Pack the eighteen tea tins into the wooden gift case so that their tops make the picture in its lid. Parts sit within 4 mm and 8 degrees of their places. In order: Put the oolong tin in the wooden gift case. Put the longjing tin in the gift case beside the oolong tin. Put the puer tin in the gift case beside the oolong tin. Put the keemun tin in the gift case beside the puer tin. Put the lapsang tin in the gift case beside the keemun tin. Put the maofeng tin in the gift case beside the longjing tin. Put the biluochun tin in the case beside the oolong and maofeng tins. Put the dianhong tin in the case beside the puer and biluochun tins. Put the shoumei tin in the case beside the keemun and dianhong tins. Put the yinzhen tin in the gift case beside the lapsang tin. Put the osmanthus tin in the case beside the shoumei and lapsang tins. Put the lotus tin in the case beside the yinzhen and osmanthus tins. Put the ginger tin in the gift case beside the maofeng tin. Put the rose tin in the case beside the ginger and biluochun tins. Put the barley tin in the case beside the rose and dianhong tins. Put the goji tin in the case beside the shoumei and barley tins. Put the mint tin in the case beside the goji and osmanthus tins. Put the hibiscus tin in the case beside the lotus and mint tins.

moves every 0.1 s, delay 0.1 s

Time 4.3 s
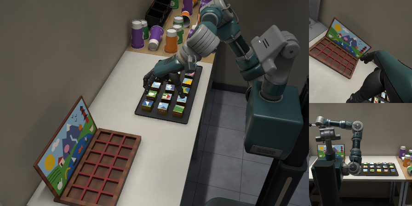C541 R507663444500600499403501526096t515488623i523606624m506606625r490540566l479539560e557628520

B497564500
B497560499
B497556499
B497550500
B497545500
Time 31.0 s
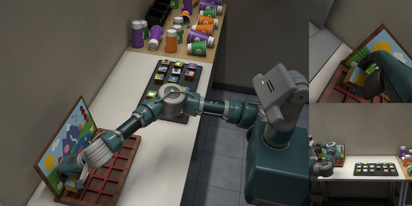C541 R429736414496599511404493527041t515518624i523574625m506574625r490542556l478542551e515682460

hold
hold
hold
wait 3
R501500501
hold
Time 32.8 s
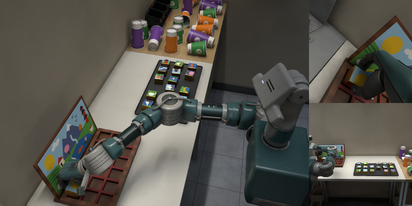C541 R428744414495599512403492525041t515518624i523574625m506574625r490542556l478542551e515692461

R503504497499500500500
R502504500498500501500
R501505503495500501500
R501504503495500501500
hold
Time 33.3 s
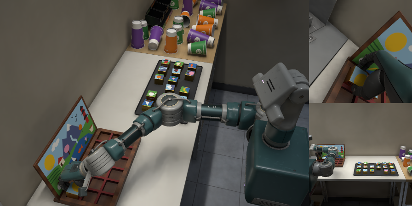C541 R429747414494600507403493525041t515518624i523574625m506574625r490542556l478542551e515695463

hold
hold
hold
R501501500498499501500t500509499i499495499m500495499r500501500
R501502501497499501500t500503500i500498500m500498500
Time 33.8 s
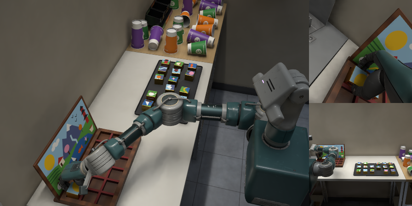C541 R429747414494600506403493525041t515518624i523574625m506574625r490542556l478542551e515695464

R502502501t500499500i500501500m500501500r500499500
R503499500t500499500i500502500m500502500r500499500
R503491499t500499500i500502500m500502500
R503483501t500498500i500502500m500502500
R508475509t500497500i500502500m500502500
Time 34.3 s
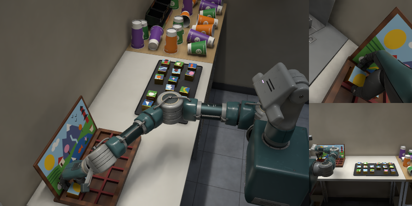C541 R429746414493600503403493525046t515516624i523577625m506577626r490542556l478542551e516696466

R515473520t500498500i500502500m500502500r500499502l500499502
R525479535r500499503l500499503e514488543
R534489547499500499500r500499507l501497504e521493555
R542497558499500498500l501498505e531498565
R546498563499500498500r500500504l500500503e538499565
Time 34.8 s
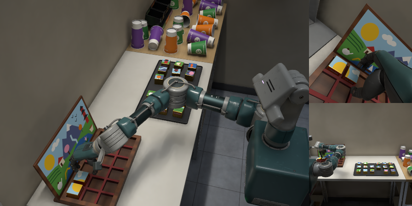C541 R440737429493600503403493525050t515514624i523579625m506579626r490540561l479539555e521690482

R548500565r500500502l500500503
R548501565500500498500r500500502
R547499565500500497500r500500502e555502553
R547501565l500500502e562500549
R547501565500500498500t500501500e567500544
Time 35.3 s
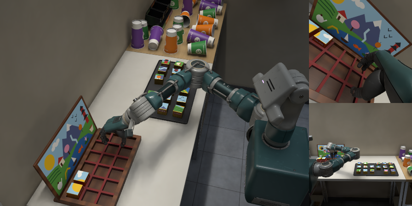C541 R464736462496600502403496525050t515514624i523579625m506579626r490540565l479539558e544691513

R548502565500500498500e570504537
R547501565e573502530
R547505565500501498500e574503523
R547506565500501498500e574503515
R547507565500500498500e572503509
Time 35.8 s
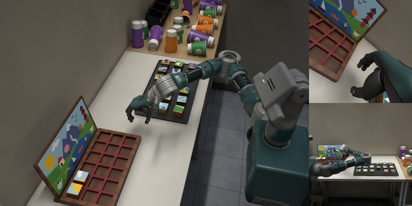C541 R488738495499600500403499525049t515514624i523579625m506579626r490540566l478539560e580692531

R545507562500500498500
R541507557
R534507547500500499500
R527507537500500499500
R519505524
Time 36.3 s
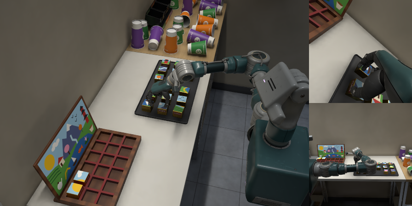C541 R509742524501600499403502525049t515514624i523579625m506579626r490540566l478539560e614693532

R512503515
R506501506
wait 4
R500499498
hold
R500499498
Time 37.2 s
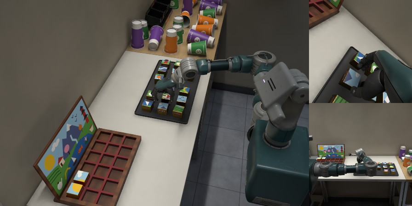C541 R512743528502600499403502525049t515514624i523579625m506579626r490540566l478539560e617692531

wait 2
R501507498t500497500i500503500m500503500
R501514498500499499500
R502516498
R501512499t500499500
R501507499
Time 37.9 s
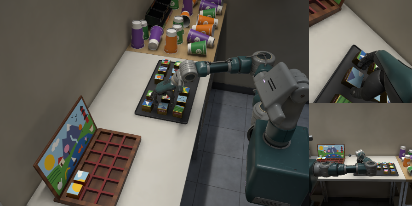C541 R512747528503600499403503524054t515512624i523582625m506582626r490540566l478539560e617693531

hold
hold
hold
R500500498t500505500i500495500m500495500
R500501499
R501502499t500505500i500495500m500495500
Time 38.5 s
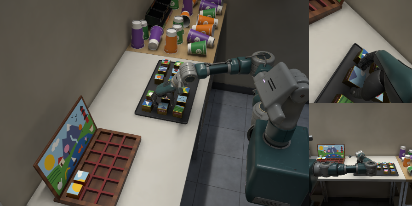C541 R512750528503600499403503524050t515514625i523579625m506579626r490540566l478539560e616693531

R501501499t500504500i500495500m500494500
Rt500504500i500495500m500495500
R501498498t500501500i500499500m500499500
R501490499t500506499i500499500m500499499l501500499
R500479498t501510498i500497499m500497498r500500497l501500497
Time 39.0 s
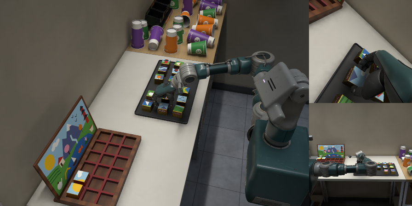C541 R512750528503600499403503524044t515516625i524575626m506575626r490540566l478539560e616693531

R496465493500497501500t501512498i500495499m500495498
R490458486500494501500m500494499r500500497l501500497
R479460474501488501500t500511499i499493499m500493499r500500497l501500497
R469468462502482501500
R459481451502476501500r500500497l500500498
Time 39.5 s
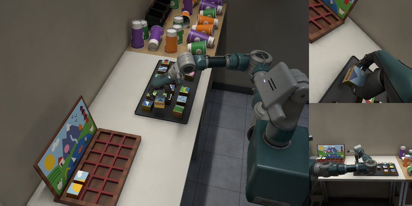C541 R506733521502600500401502513041t515518624i524575625m506574625r491540561l480539555e612692532

R453492444501472502500t501512498r499500497l500500498
R451499441501470502500
R451499440501470503500i500495499r500501498l500501498
R451499440501470503500
R451500440501471503500
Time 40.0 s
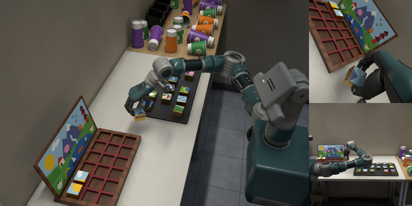C541 R480730491498600502409499459041t515518624i524574625m506574625r490541558l479540552e578694530

R451501441501471503500r499501499l500501499
R451501442500471503500e436491471
R451503442500470503500e437490464
R451504443500471503500r500501499l500501499
R454508444500472503500
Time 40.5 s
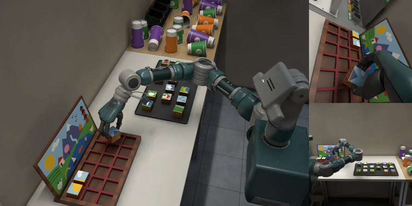C541 R457731465494600500437496423041t515518624i524574625m506574625r490542557l478541551e551692519

R458507449499475503500
R465507457499479502500
R473506466500483502500
R482505477500488502500
R490503486500493501500
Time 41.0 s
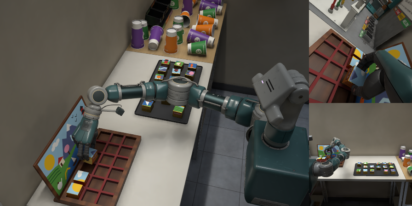C541 R438735444492600495471493405041t515518624i524574625m506574625r490542556l478542551e526696491

R496502494500497501500
hold
hold
hold
R501499499
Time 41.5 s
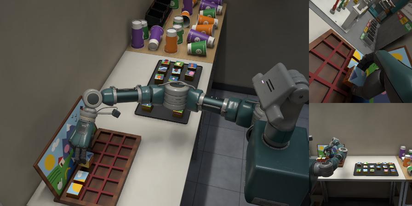C541 R436735441491599494475492403041t515518624i524574625m506574625r490542556l478542551e522697485

R501504499501500500500
R501512498502499500500
R501519498
R501518498501499501500e498507497
R503514500e501505502
R505509501
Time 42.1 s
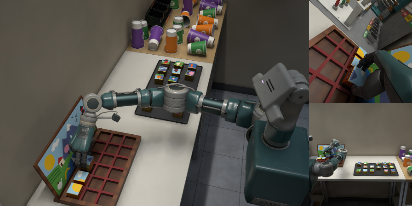C541 R436741441491600496476494403041t515518624i524574625m506574625r490542556l478542551e522699484

R505505501
R503503500500500499500
R500504500499500497500
R498506499499500495500
R498505499499500495500
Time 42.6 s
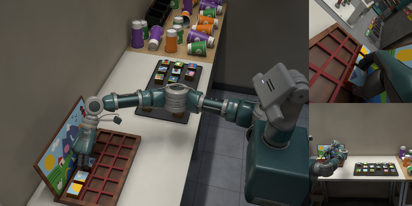C541 R437745442492600495476494403041t515518624i524575625m506574625r490542556l478542551e522700485

R500502499
hold
R502499499
hold
Rt501509499i499496500m500496499r500501500
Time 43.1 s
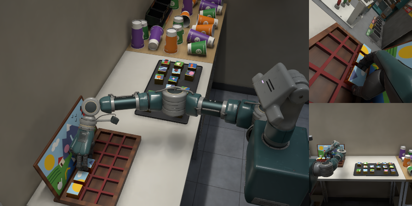C541 R436746442497600494476494403041t515518624i524575625m506574626r490542556l478542551e521700481

R501501499500500498500t500503500i500499500m500498500
R500502499499499497500t500499500i500501500m500501500r500499500
R500502499t500499500i500501500m500501500r500499500
R501500500t500498500i500502500m500502500
R503492500t500498500i500503500m500503500
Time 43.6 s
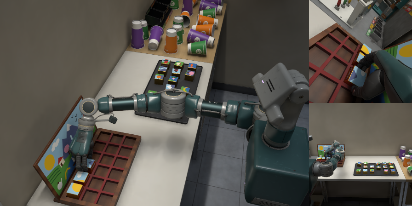C541 R436747442499600493477493403045t515516625i524576625m507576626r490542556l478542550e519700477

R504484502501501500500t500497500m500504500
R508475508501504500500t500498500
R514473518501507500500r500499502l500499502
R524479532500511500500r500499503l501498505e528496552
R533489544500515500500t500501500r500499507l500499504e538499562
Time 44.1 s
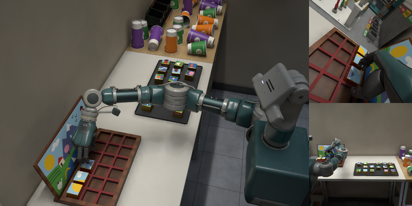C541 R439738447499600495471495405050t515513625i524579625m507579626r490541557l478541552e522697485

R540497554500519499500r500499506l501498503e550502565
R543498558501521499500l501499504e555500559
R544499560501522499500r500500502l501499504e559499552
R544499560501521499500r500500502e561497544
R544500560501521499500r500500502e560497536
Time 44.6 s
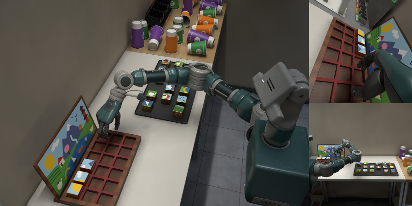C541 R462737479498600497437496423050t515514625i524579625m507579626r490540565l479539559e554696520

R544499560501521499500l500500501e562497530
R544499560500522499500e561497524
R544500561500522499500e558498518
R544499561501521499500e557496513
R545502561501521498500
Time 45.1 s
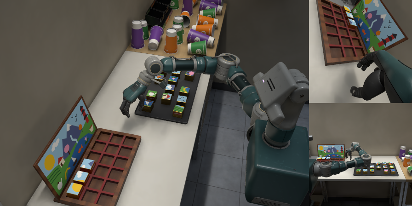C541 R481736507498600498414497448050t515514625i524579625m507579626r490540566l479539560e579695531

R545504561501521498500
R544505561500522498500
R544506560500522498500
R543507560500521498500
R542507557501520499500
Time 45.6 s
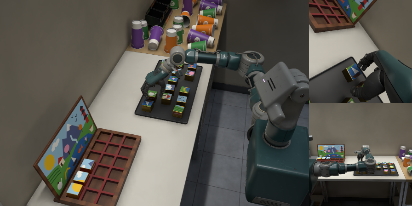C541 R504739537501600498401501484050t515514625i524579625m507579626r490540566l479539560e605693533

R539507553501519499500
R533506544501516499500
R525506535500513499500
R517504523500508499500
R511503513500505499500
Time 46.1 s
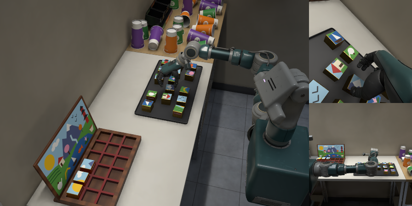C541 R520743561502600498401502512050t515514625i524579625m507579626r490540566l479539560e619692530

R506501505
R502500501501501500500
hold
hold
hold
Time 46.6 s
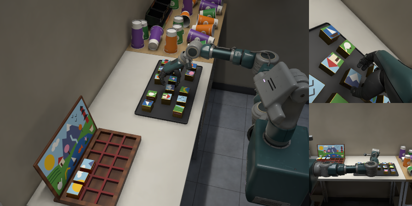C541 R522743563502600499401503515050t515514625i524579625m507579626r490540566l479539560e620691530

R501506498t500498500i500503500m500502500
R501513498
R501516498t500498500
R500512499
R500507499
hold
